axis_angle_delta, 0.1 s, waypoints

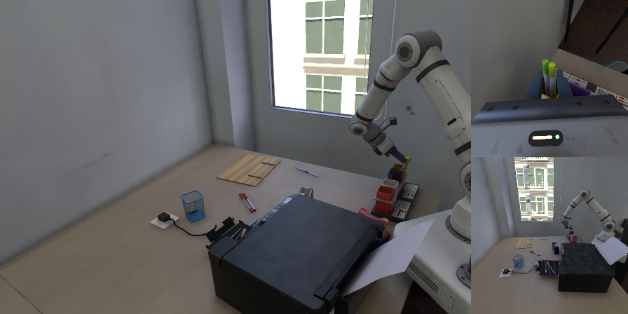R 506 -104 143, -26 -69 -67, -93 36 0, 24. Base. Camera -523 786 785, 88 -19 -43, -26 -96 -9

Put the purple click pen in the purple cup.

position: 0.3 0.9 1.2; rotation: 0.72 0.49 0.50 0.6
base: 0.0 0.0 0.0
